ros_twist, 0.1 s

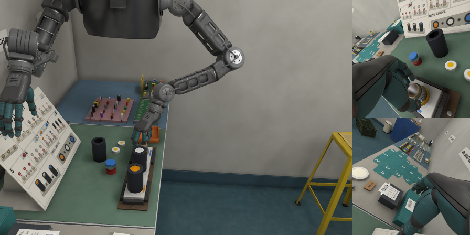R 679 -162 1163, 0 0 -100, 100 0 0, 96, tips 15 -12 123, 21 106 124, 4 106 125, -13 107 122. L 354 130 900, 0 -1 -100, -82 58 0, 46, tips 15 -17 124, 24 -77 125, 6 -77 126, -10 -40 66. Base. Camera 1442 264 1626, -88 0 -48, -3 100 5

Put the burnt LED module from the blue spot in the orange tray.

right_twist: {linear: {x: 0.000, y: 0.000, z: 0.000}, angular: {x: 0.00, y: 0.00, z: 0.00}}
right_gripper: {position: 0.096}
right_thumb: {thumb_x: 0.000, thumb_y: 0.000, thumb_z: 0.000}
right_index: {index_x: 0.000, index_y: 0.000, index_z: 0.000}
right_middle: {middle_x: 0.000, middle_y: 0.000, middle_z: 0.000}
right_ring: {ring_x: 0.000, ring_y: 0.000, ring_z: 0.000}
left_twist: {linear: {x: 0.000, y: 0.000, z: 0.000}, angular: {x: 0.00, y: 0.00, z: 0.00}}
left_gripper: {position: 0.043}
left_thumb: {thumb_x: -0.001, thumb_y: -0.027, thumb_z: 0.000}
left_index: {index_x: 0.005, index_y: 0.020, index_z: -0.001}
left_middle: {middle_x: 0.000, middle_y: 0.033, middle_z: -0.007}
left_ring: {ring_x: 0.000, ring_y: 0.000, ring_z: 0.000}
cmd_vel: {linear: {x: 0.000, y: 0.000}, angular: {z: 0.00}}
